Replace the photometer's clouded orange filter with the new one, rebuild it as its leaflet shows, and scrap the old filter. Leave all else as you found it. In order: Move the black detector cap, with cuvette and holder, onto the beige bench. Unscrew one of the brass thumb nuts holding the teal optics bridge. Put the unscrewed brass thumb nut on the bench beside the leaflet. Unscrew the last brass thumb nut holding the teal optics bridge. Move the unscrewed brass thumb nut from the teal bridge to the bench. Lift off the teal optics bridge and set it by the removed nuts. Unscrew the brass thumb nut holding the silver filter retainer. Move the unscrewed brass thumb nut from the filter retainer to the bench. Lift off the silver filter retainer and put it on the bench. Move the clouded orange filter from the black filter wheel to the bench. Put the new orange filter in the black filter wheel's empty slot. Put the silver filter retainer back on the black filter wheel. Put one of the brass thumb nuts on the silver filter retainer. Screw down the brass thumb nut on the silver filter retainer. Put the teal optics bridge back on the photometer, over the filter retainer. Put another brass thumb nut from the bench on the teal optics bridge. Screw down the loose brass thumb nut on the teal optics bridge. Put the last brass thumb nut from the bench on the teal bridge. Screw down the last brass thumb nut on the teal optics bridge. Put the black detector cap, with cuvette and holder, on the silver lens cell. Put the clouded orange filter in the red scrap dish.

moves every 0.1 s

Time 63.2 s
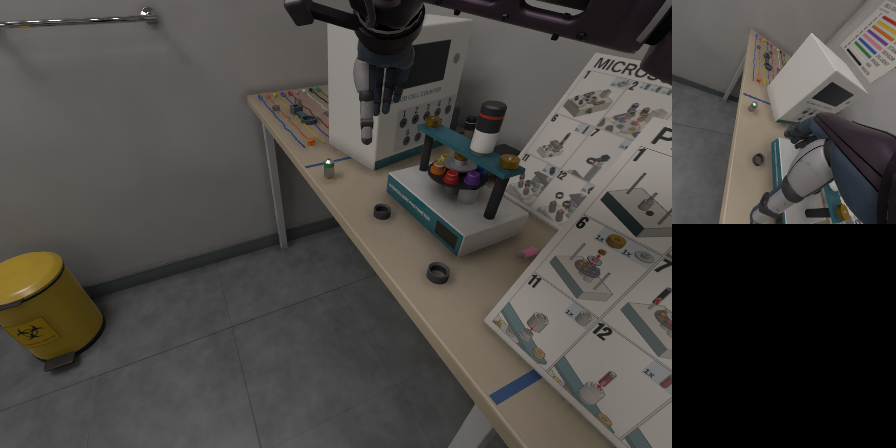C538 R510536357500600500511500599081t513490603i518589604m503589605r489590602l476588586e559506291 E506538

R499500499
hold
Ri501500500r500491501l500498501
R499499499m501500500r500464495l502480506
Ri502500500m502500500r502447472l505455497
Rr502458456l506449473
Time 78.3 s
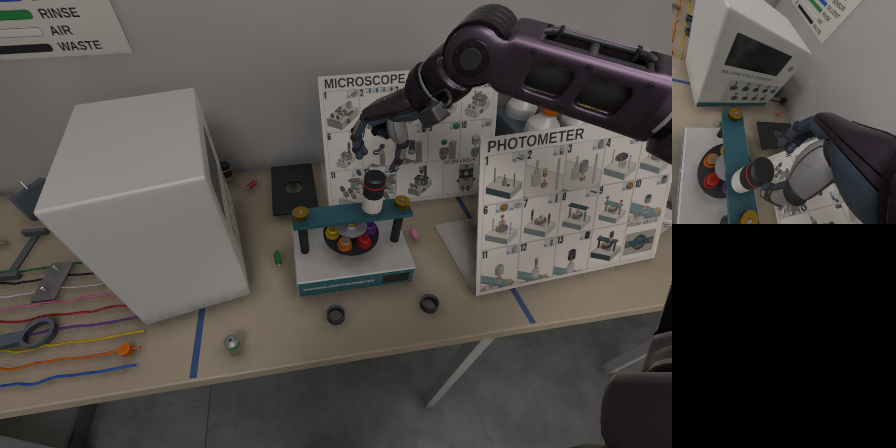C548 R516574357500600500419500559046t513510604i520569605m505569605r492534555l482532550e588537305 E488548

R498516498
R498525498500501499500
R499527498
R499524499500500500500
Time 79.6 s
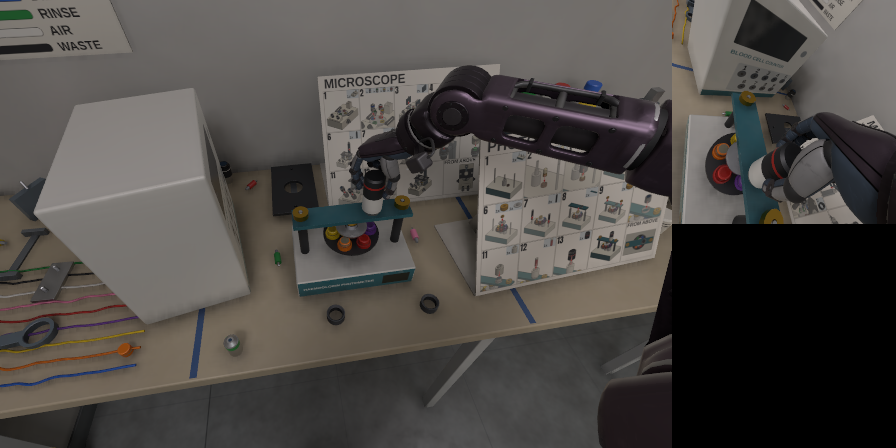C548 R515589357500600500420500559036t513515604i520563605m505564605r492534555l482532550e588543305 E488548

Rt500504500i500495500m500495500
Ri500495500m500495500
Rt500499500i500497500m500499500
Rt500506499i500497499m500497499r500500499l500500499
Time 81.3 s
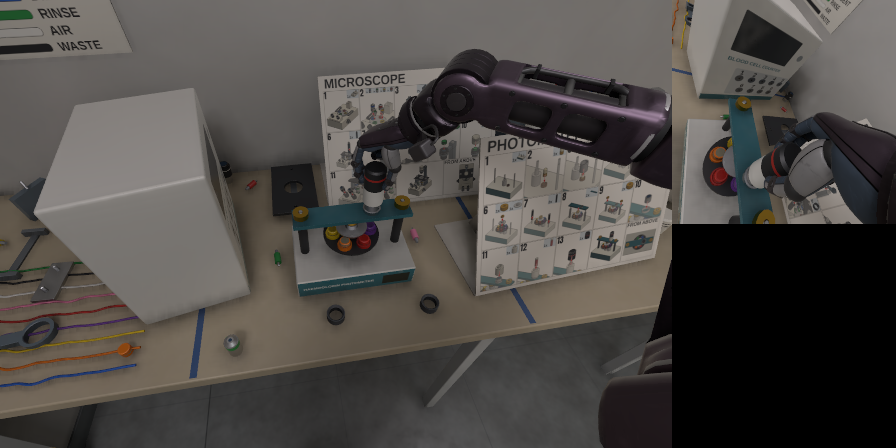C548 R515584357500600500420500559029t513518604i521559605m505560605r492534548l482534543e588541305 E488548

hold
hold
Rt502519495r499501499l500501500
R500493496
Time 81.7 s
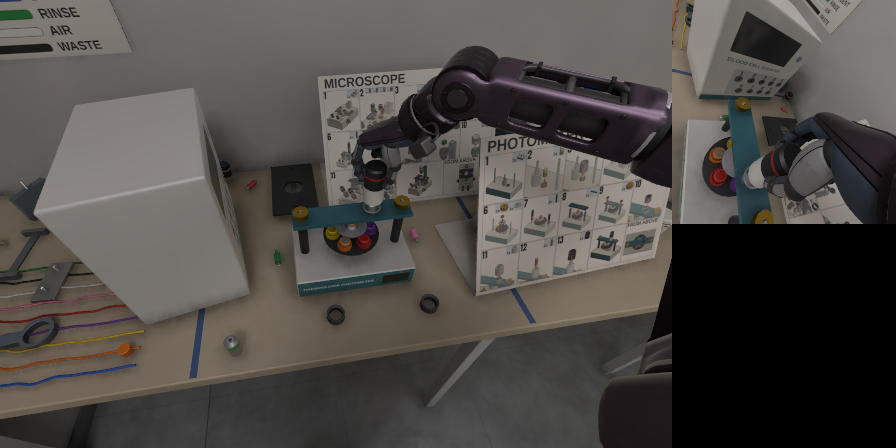C548 R515583357500600500420500559029t513518605i521559605m505560605r492535547l482535543e588541305 E488548

R501484493
R503484485500499500500
R506495474e515497485
R509510466500498500500
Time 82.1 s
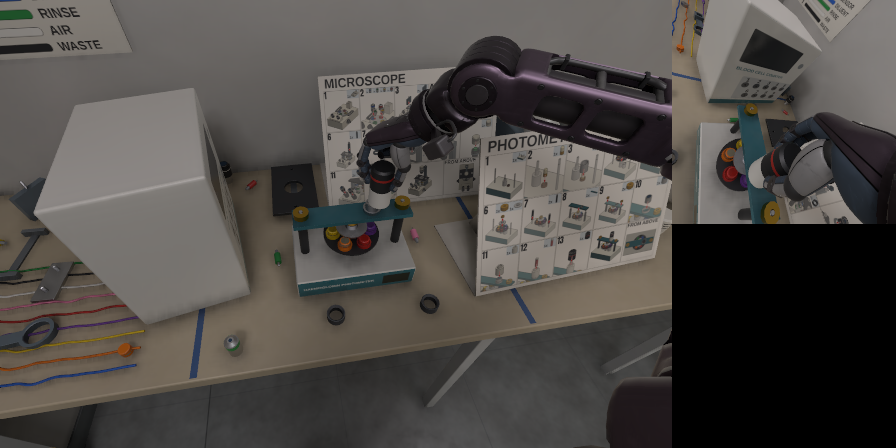C548 R517579351500600500419500559029t513518605i521559605m505560605r491535547l482535543e592539301 E488548

R510524462500498500500
R510535463500498500500
R509541465499497500500
R507544470499497500500
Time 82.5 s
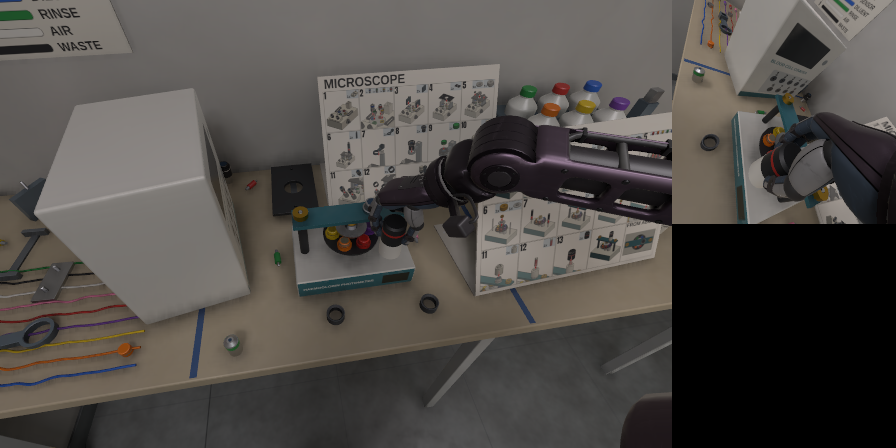C548 R521593335500600500417500556029t513518605i521559605m505560605r491535547l482535543e600546293 E488548

R506548474500497500500
R505548480500497500500
R503547485
R502544490500499500500e499511501
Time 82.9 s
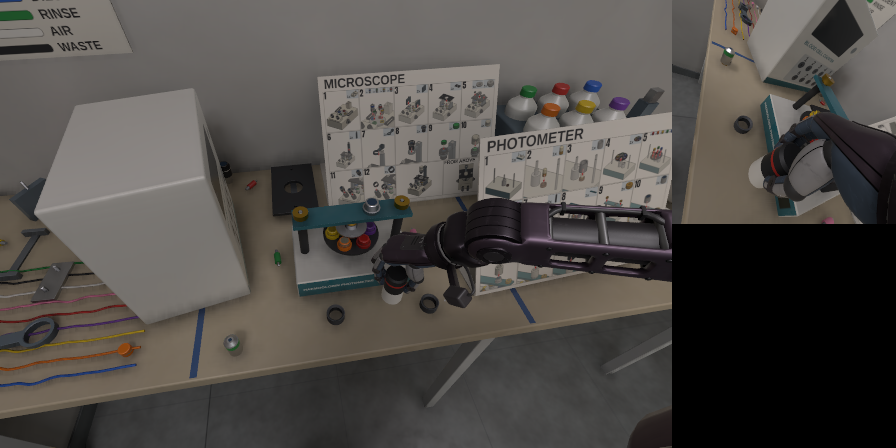C548 R524616326500600500415500553029t513518605i521559605m505559605r491535547l482535543e603554289 E488548

R500536494
R500526497
R499519498
R499512500
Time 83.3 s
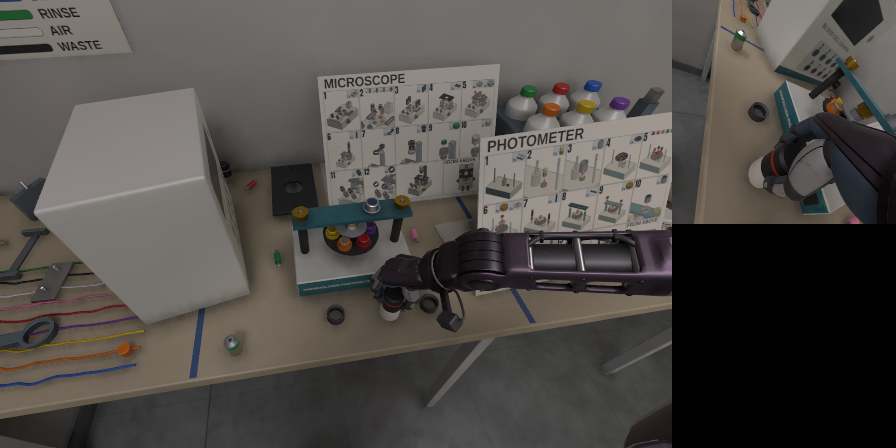C548 R524627325500600500415500552029t513518605i521559605m505559605r491535547l482535543e602557290 E488548

hold
hold
R499500500
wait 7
Rt502518496i498491498m500492498r500501500
Rt501509498i499496499m500496499
Rt500499500i501500500m500500499r500499500
Rt500498500i500502500m500502500r500499500
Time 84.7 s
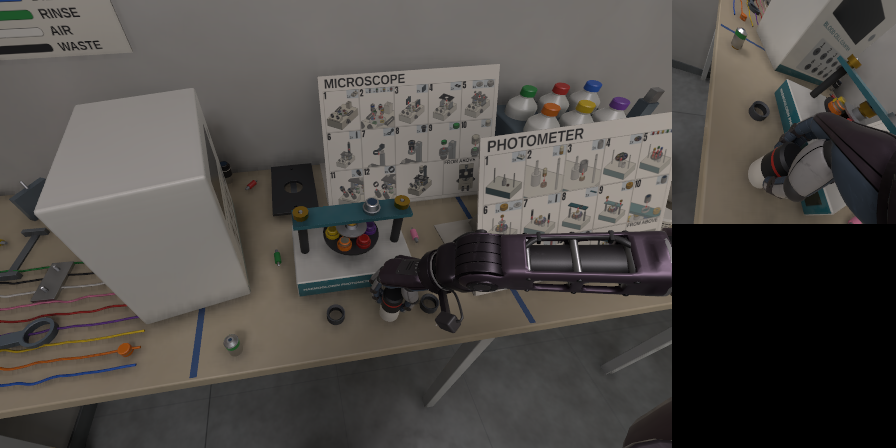C548 R524628325500600500415500552031t514516605i521560606m505561605r491535547l482535543e601558291 E488548

Rt500496500i500504500m500504500
Rt500491500i499511500m500510500r500500501l500499502
Rt499493500i500509500m500508500r500500503l500498503
Rt499496500r500499503l501498503
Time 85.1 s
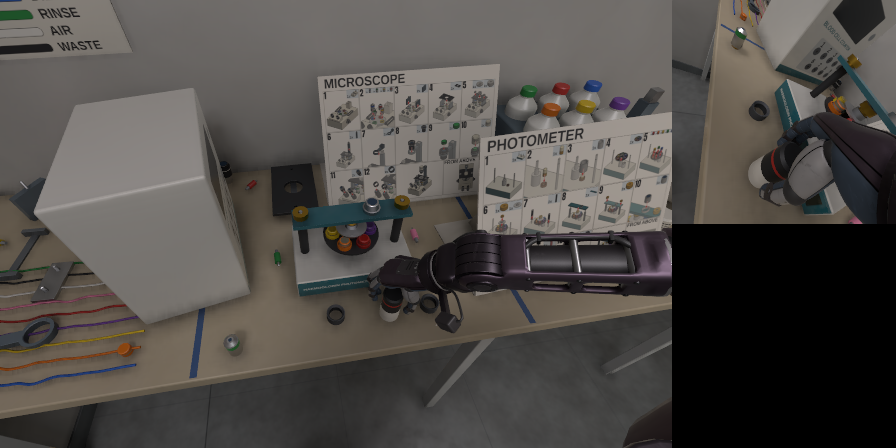C548 R524628325500600500415500552047t513509605i520569606m505569605r491535549l482534545e601558291 E488548

Ri500501500m500501500r500499505l501499504
Rl500500503
Rt500501500r500500504l500500503
R499491499r500500502
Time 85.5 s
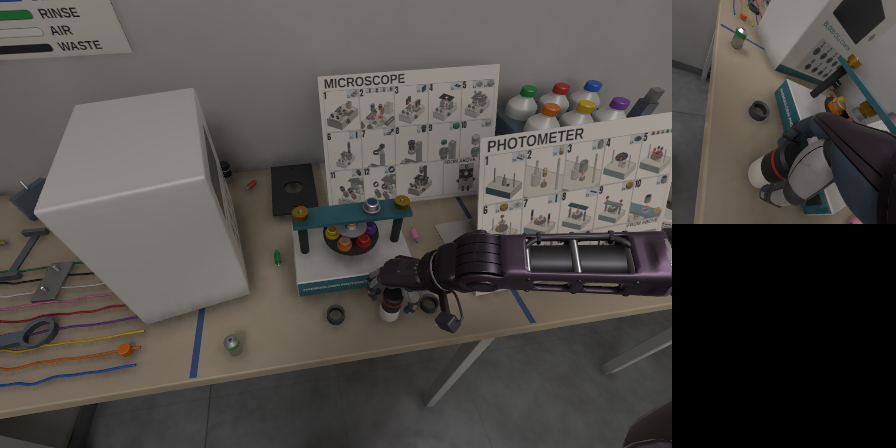C548 R524627325500600500415500552048t513509605i520570606m505570605r491534554l482533549e601558291 E488548

R500478499
R500467501500506500500r500500501
R500461503500515500500
R500463507499524500500
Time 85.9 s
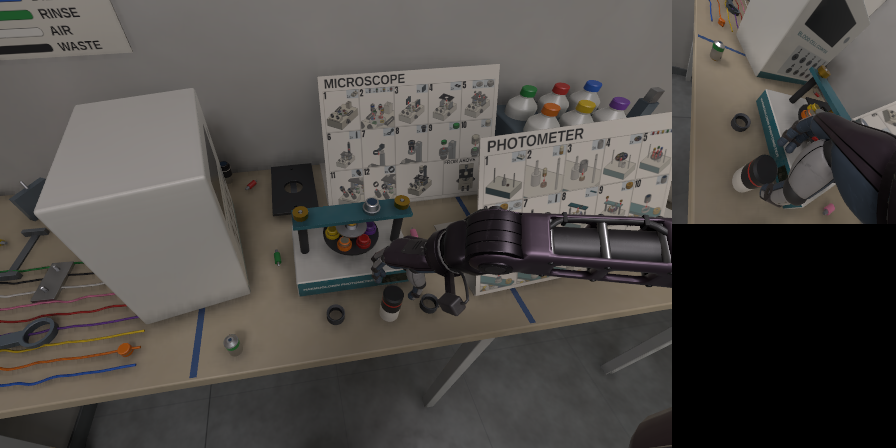C548 R525613326500600500424499565048t513509605i520570606m505570605r491534555l482533550e603554288 E488548

R500469511500530500500
R500476514500532500500
R501480515500533500500e489493518
R501482515500534499500e486492521
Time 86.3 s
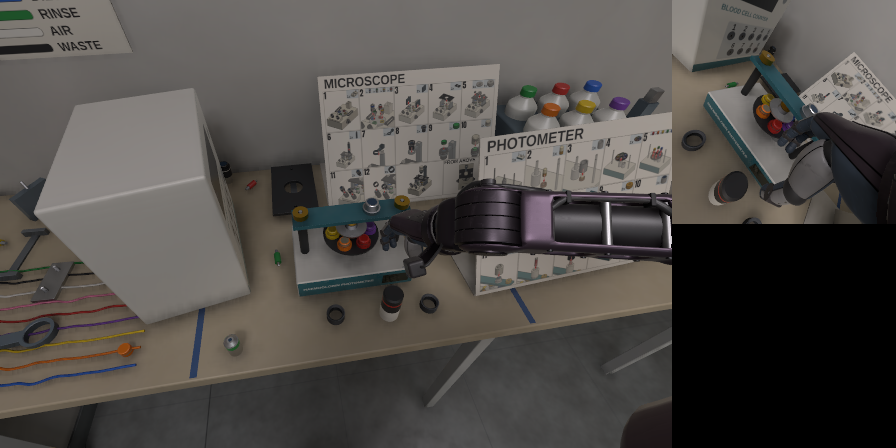C548 R525604331499600500457500590048t513509605i520570606m505570605r491534556l482533550e601551292 E488548

R501484515500533499500e482490523
R500486515500532500500e478479524
R500487515500531500500e473459523
R501488516500530499500e467445520
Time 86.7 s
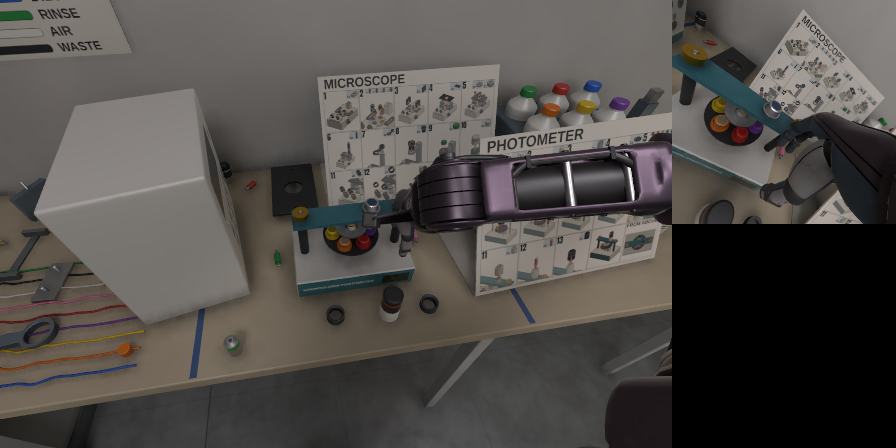C548 R526598338499600500504500600048t513509605i520570606m505570605r491534556l482533550e591541302 E488548

R502487517500532499500e464442515
R503485519500534499500e461450512
R503485521500534499500e460459509
R503487523500533500500e460466507
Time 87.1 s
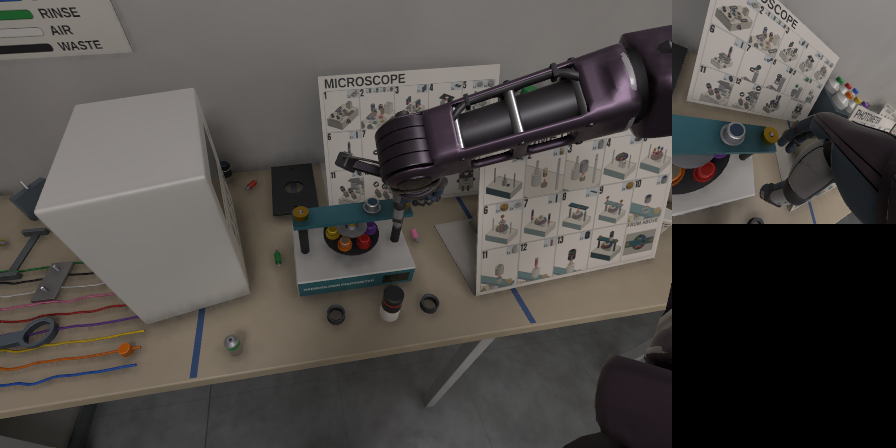C548 R528591348500600500556500583048t513509605i520570606m505570605r491534556l482533550e575520308 E488548

R503488527500531500500e459471506
R503491527500525499500e462478505
R502497522500514499500e474489504
R501502514e488499503
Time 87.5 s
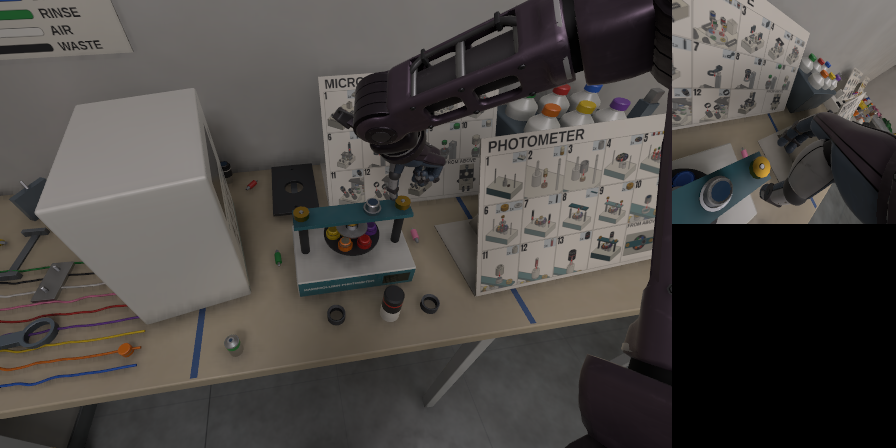C548 R530589358500600499578500562048t513509605i520570606m505570605r491534556l482533550e561511310 E488548

hold
R500501500
R499500498501500500500
hold
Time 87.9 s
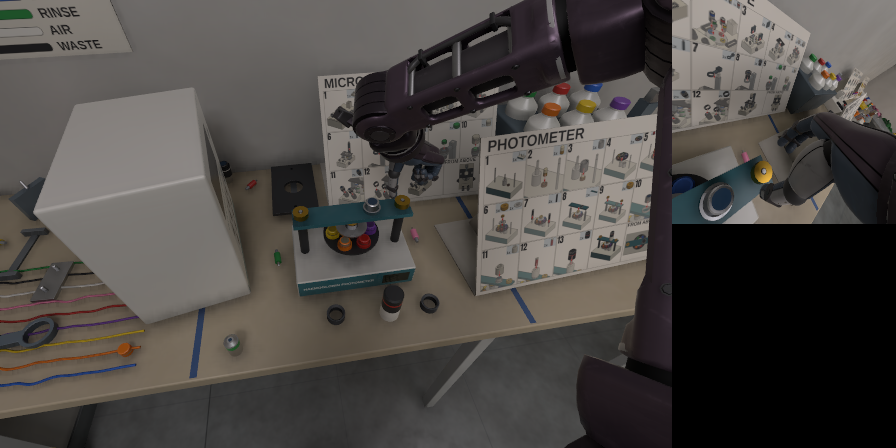C548 R530589359500600500578500562048t513509605i520570606m505570605r491534556l482533550e559511311 E488548

hold
R499511500t500505500i499495500m500495500
R499521500
R498522500t500505500i500495500m500495500
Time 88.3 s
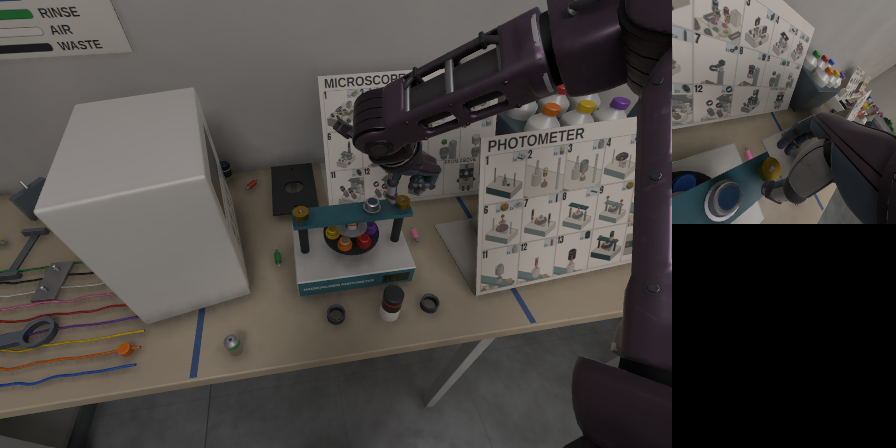C548 R530595359500600500578500562040t513513605i520565606m505566605r491534556l482533550e559514312 E488548

R499516499t500501500i500499500m500499500
R499509498t500507499i500496499m500496499r500500499l500500499
Rt500503500m500498500r500500499l501500500
Rt500509499i500494499m500495499r500500498l500500499
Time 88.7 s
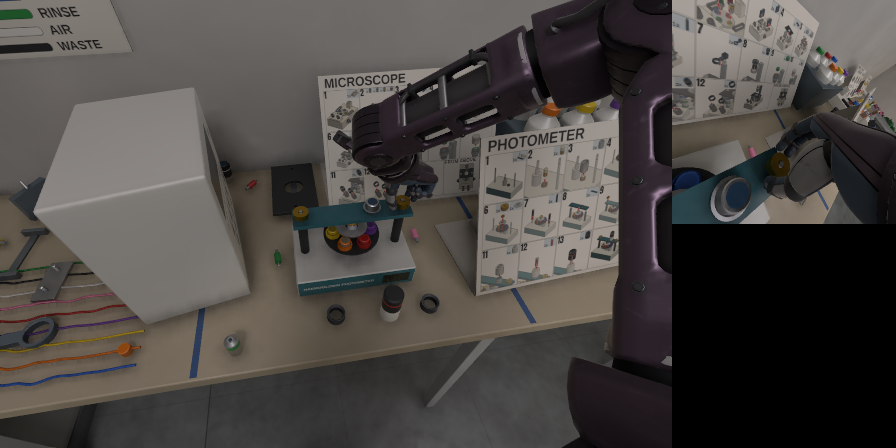C548 R529598359500600500578500562031t513518604i520561605m505562605r492534555l482533549e558516314 E488548

Rt500498500i500501500m500501500r500500501l500500501
Rt500503500i500497500m500496500r500500501
Rt500498501i500497501m500496501
Rt500499500
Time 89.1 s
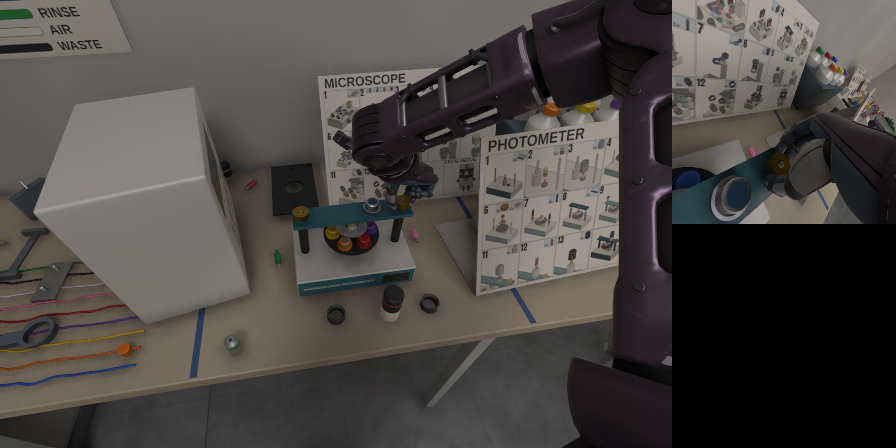C548 R529598359500600500578500562027t513519605i520559605m505559605r492534555l482533550e558516314 E488548

Ri500496500m500495500
Ri500494500m500494500
Rm500499500
Rt500504499i500498499m500498498
Rt501513498i499495498m500494497r500500498l501500498
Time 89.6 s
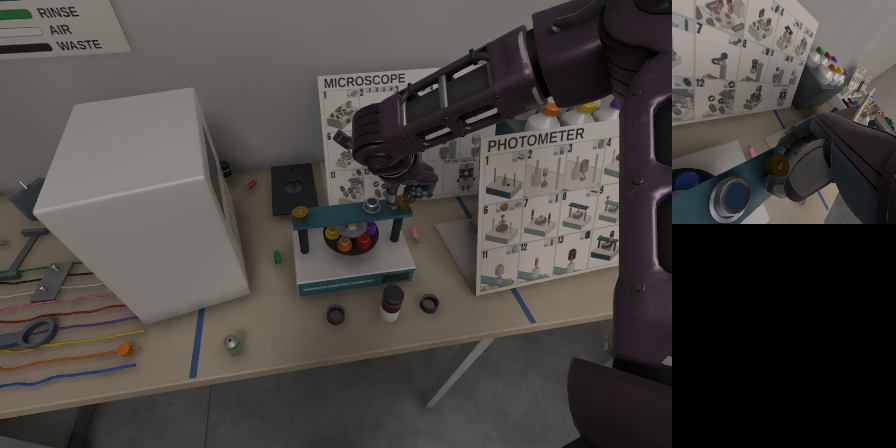C548 R529598359500600500578500562024t513519604i520555606m505556605r492534555l482533550e558516314 E488548

Rt502521494i498491496m499490495
Rt502522493i498488496m499488495r500500497l501500498
Rt501517495i499490497m499490496l501500498
Rt500513497i499492498m500492497r500500498
R499499499500499500500r500500498l500500498
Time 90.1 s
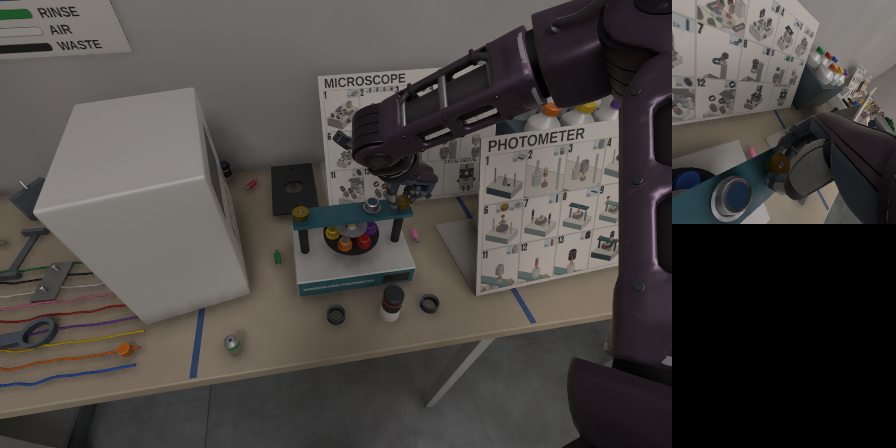C548 R529598359500600500578500562021t513521604i520555605m505555605r492534552l483533547e558516314 E488548

R499499498500492500500r500500498l500500498
R499499498500483500500r500500498l500500498
R499499498500471500500t500515496i499491497m500491497r500500498l500500498e531509493
R498500498500461500500t500517495i499490497m500490497r500501498l500501498e549523490
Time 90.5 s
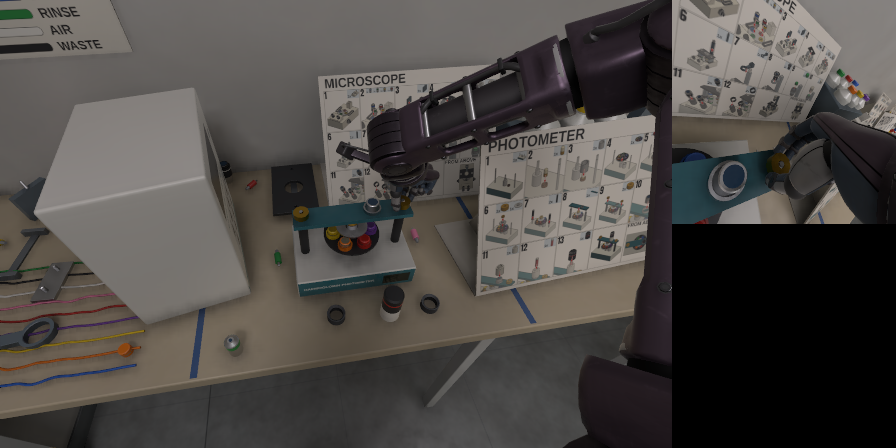C548 R529598359500600500560500580021t513522604i520555605m505555605r492534550l482533545e565517312 E488548

R499500498500457501500t500519494i499489496m500489496e554534486
R499499498500456500500t501520493i498488496m500488495r500501499e552539482
R499499498501456500500i498489496r500501499l500501499e546538479
R499499499501458501500m499488495e535530480
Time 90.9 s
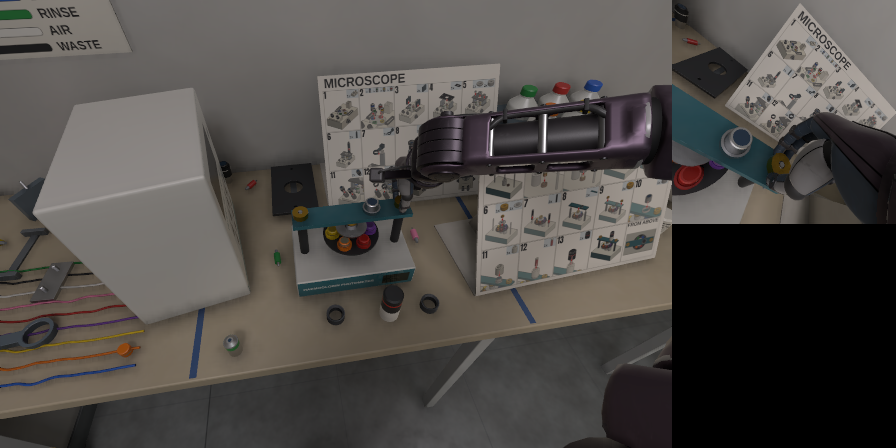C548 R529598359500600500492500600020t513522604i520554605m506555605r492535548l482534543e586532305 E488548

R500499499501474501500
R500499499501491500500
Rr499501499
Rt500513496i499493498m500492497
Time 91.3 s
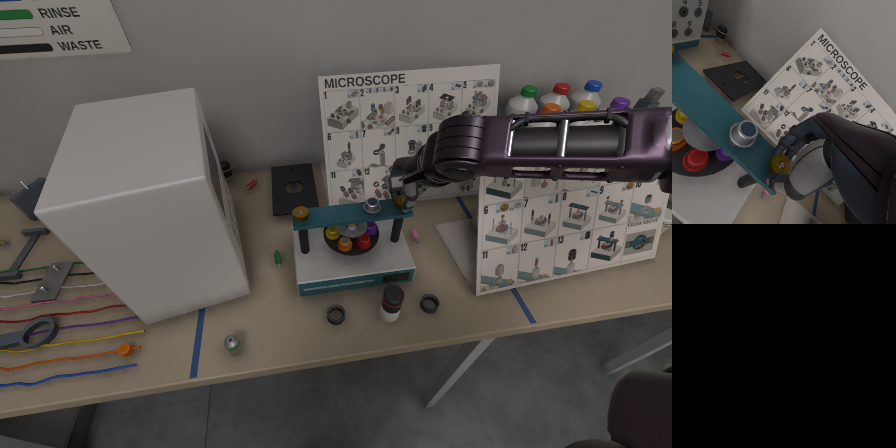C548 R529598359500600500477500597020t513522604i520554605m505555605r492535547l482535543e590536302 E488548

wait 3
R500499498
hold
Rt500515496i499492498m500491497
Rt500517495i499491497m500490496
R500499499t500520494i498490497m500489496
Rt500510498i499495499m500494498
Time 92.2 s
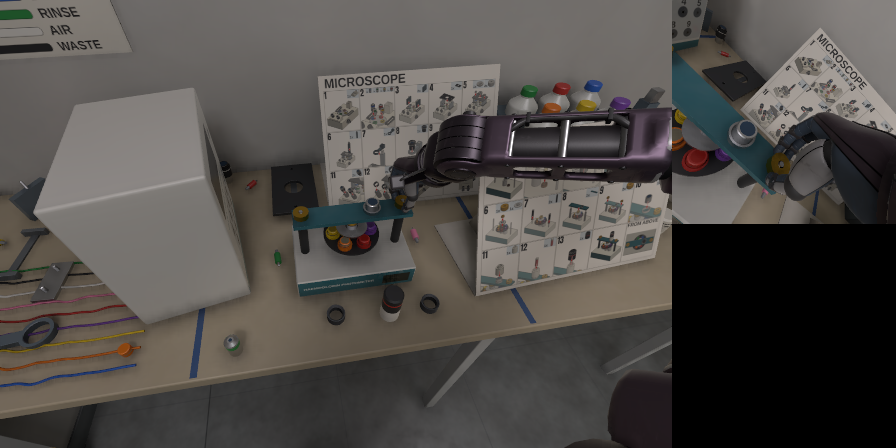C548 R529598359500600500477500597021t513521604i520555605m505555605r491536547l482535543e591536302 E488548

Rt500499500i499500500m499500500
Rt500498500i500502500m500502500
Rt500496500i500504500m500504500
Ri500504500m500504500
Ri500504500m500504500
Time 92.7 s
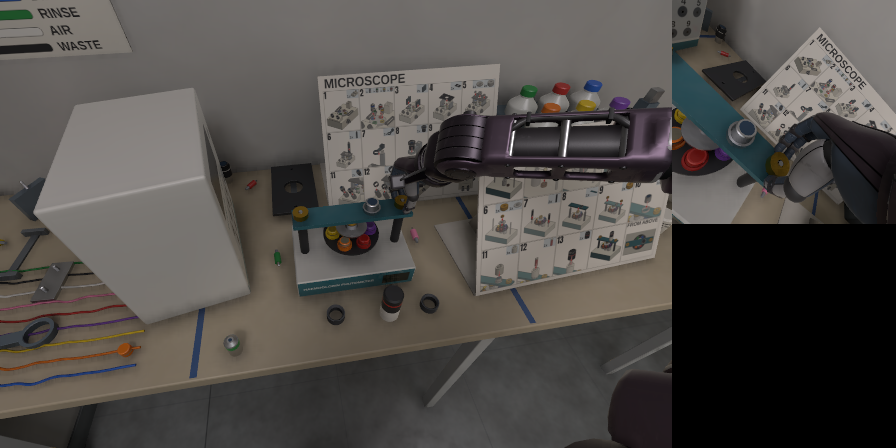C548 R529598359500600500477500597029t513518604i520559605m505559606r491536547l482535543e591536302 E488548

Rr500500501l501498502
Rt499500500r500498505l500498504
Ri500501500r500499504l500499503
Rr501498504l500500505
